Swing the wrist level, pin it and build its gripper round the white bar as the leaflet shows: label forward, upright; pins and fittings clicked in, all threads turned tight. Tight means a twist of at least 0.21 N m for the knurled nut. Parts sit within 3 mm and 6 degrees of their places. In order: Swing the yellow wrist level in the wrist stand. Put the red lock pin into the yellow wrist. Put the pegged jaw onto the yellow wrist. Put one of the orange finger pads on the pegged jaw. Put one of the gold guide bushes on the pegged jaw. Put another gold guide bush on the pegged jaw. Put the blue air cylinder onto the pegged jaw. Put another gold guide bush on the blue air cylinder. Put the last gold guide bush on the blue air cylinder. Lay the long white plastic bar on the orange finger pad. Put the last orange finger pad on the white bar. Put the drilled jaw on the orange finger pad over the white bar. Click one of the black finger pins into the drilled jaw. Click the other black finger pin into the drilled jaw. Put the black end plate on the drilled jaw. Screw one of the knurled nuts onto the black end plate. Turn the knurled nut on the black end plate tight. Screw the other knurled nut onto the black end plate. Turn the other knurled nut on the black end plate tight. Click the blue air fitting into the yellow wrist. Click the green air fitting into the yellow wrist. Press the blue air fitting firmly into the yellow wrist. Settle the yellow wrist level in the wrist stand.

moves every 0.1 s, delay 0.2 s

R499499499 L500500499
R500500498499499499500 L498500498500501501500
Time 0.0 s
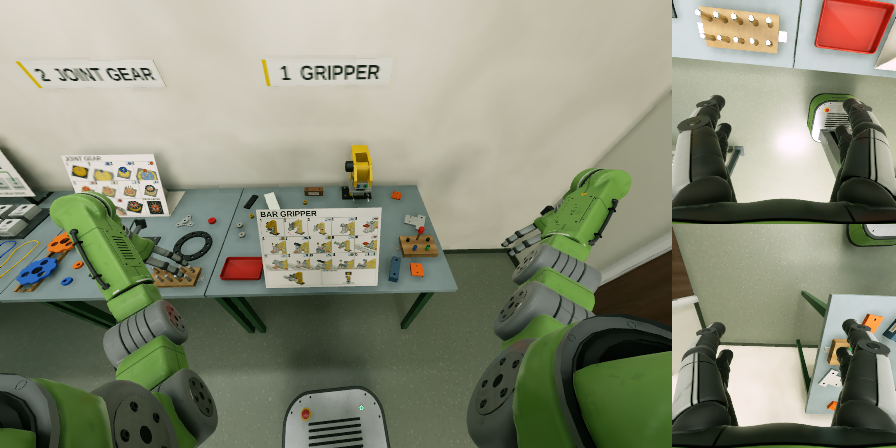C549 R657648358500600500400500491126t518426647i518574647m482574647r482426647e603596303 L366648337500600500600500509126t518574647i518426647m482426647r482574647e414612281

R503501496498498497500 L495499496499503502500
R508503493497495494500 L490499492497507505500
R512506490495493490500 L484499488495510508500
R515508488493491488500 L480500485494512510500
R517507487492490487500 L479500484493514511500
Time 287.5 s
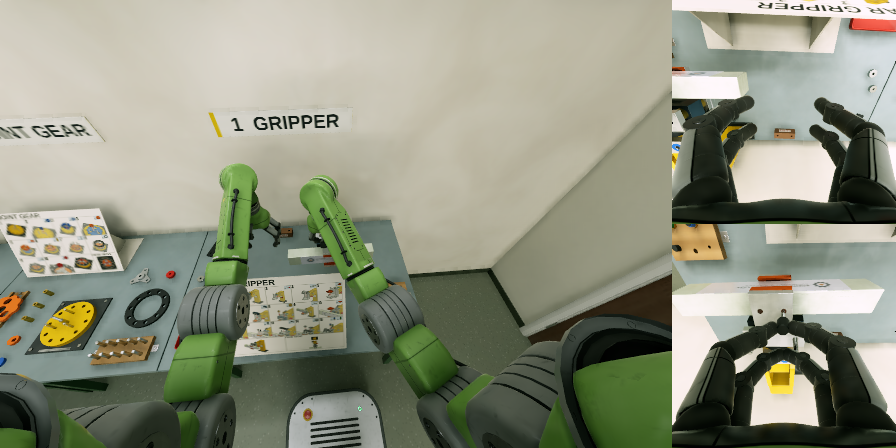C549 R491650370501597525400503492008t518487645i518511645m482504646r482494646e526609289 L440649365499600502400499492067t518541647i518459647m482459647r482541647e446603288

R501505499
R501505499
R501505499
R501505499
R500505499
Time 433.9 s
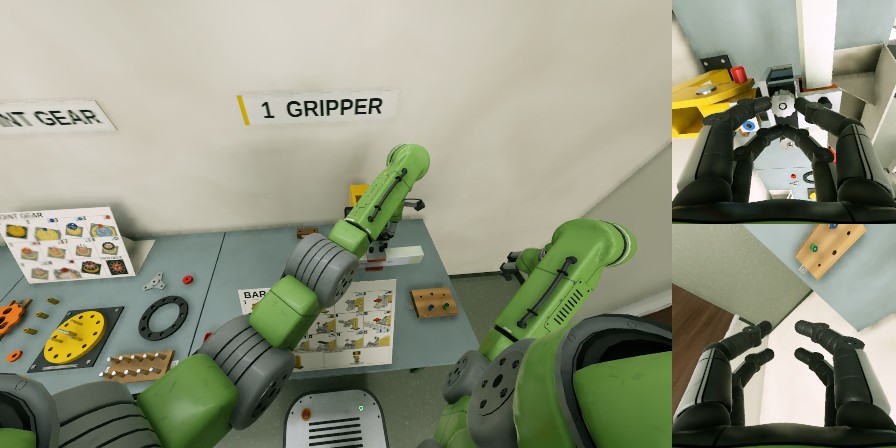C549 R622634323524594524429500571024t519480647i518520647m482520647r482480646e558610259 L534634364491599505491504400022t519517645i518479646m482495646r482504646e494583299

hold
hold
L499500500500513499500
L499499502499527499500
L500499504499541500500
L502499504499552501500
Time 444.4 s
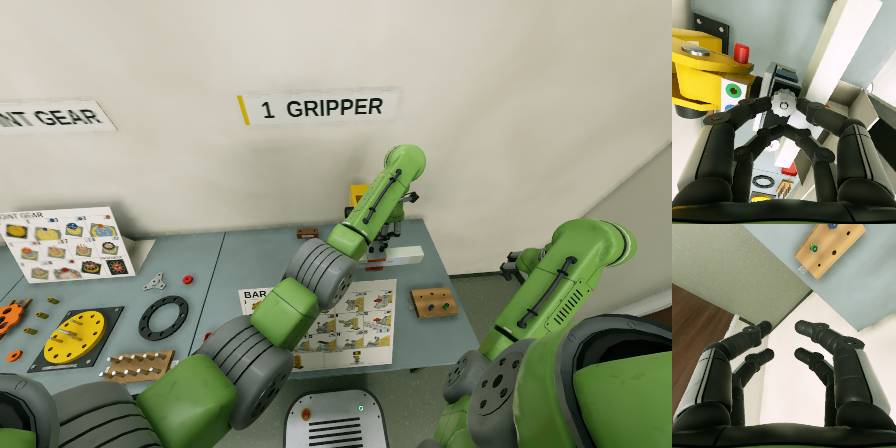C549 R622634323524594524429500571024t519480647i518520647m482520647r482480646e559610259 L534634363493600502525504403023t519519645i518480645m482495646r482504646e494587300

L502498506500559502500
L504498505500559502500
L505499504500559501500
L506498502500559501500
L507498501500559502500
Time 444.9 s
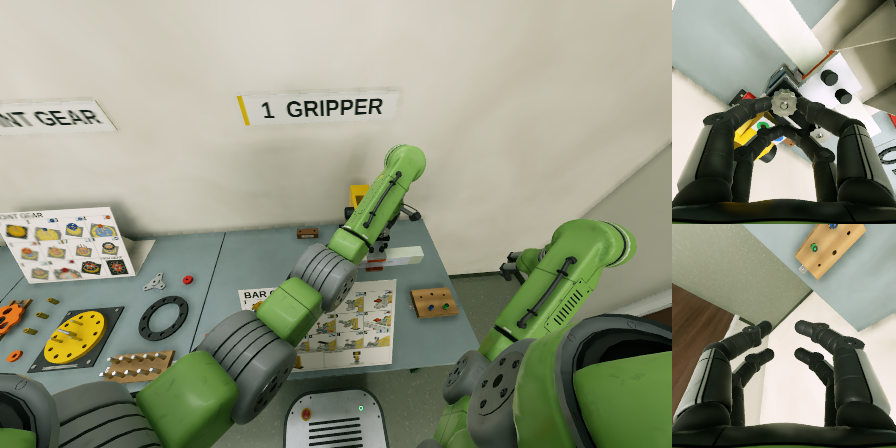C549 R622635323524594524429500571024t519480647i518520647m482520647r482480646e558610259 L535635367495599509427502432023t519519645i518480645m482495646r482504646e494593301

L508499499500559502500
L508499497500559502500
L507499495500559502500
L506499493500559502500
L505499492499559502500
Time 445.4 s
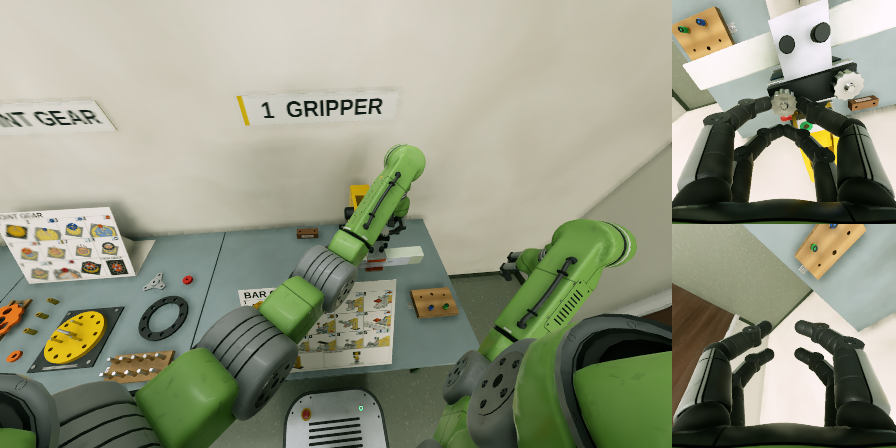C549 R622634323524594524429500571024t519480647i518520647m482520647r482480646e558610259 L540635368502599510406499533023t519519645i518480645m482495646r482504646e495595302

L504499491499559502500
L502499490500559502500
L500499489500559502500
L498499489500559502500
L496499490500559502500
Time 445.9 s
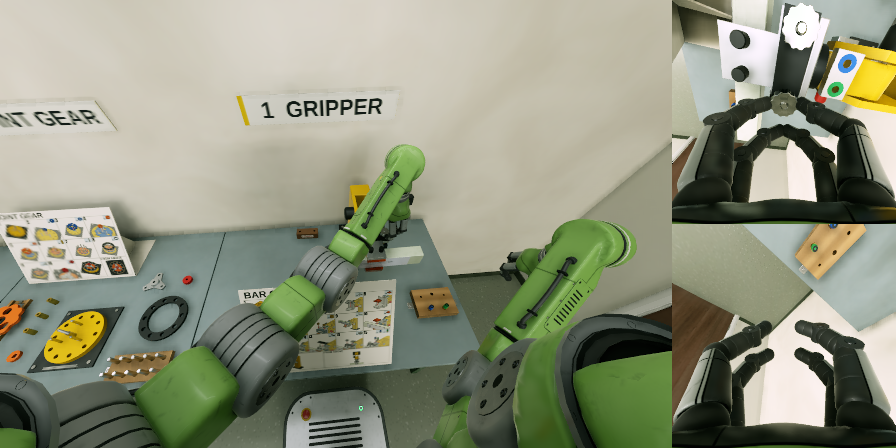C549 R622635323524594524429500571024t519480647i518520647m482520647r482480646e558610259 L543635365507600505485496599023t519519645i518481645m482495646r482504646e495595302

L494499490500559502500
L493498491500559502500
L492499493500559502500
L491499495500557502500
L492498496500547502500
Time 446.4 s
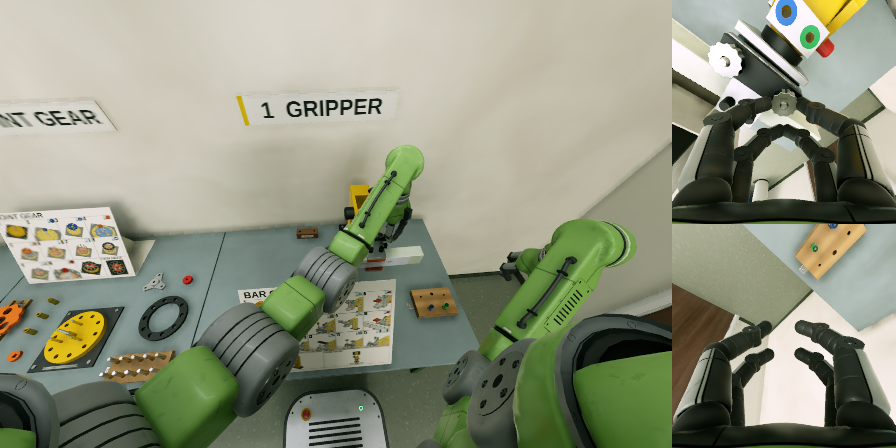C549 R622635323524594524429500571024t519480647i518520647m482520647r482480646e558610259 L541635360504600498581498559023t519519645i518480645m482495646r482504646e495596302

L493498498500536501500
L495498499500520501500
Lt500476489i500536481m500535476r500465475
Lt500491497i500514496m500514494r500486494
Lt500501500i500500501m500500501r500501500
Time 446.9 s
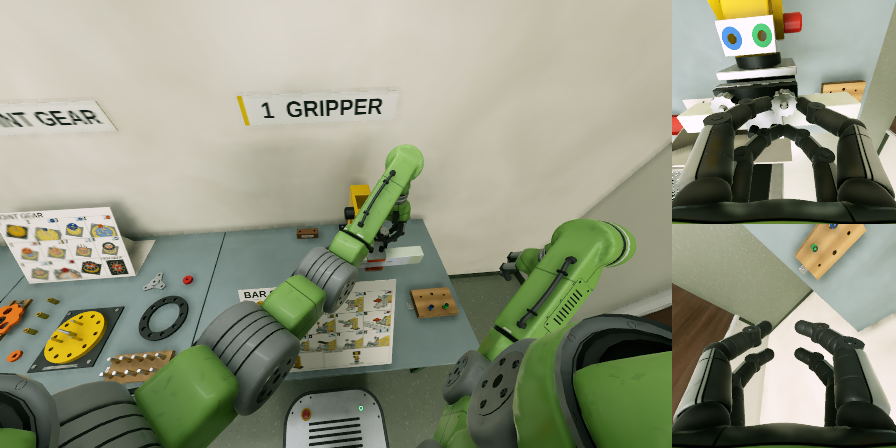C549 R622635323524594524429500571024t519480647i518520647m482520647r482480646e558610259 L538635360499600497600501497023t519519645i518480646m482495646r482504646e495596302

Li500499500m500499500
L499499498t500501499i500498499m500499499r500501499
Lt500501499i500498499m500498499r500501499
Lt500505500i500495500m500494500r500506500
Lt500510501i500491500m500485500r500515500
Lt500507501i500493500m500483500r500518500
